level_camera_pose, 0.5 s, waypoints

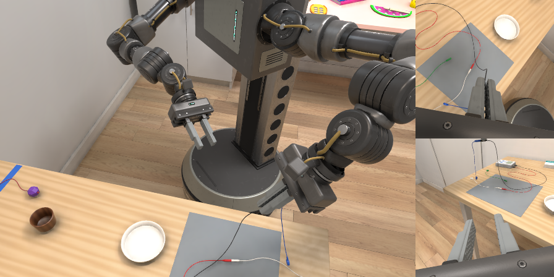R 4 578 556, 43 34 -84, -85 -16 -50, 30. L 119 500 317, -56 82 -6, -27 -12 96, 4. Camera 682, 1 71 70, 100 -2 0
R501644389543534416415484450030 L530625329444582494473488596004

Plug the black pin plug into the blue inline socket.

L522652334447585502502499600000
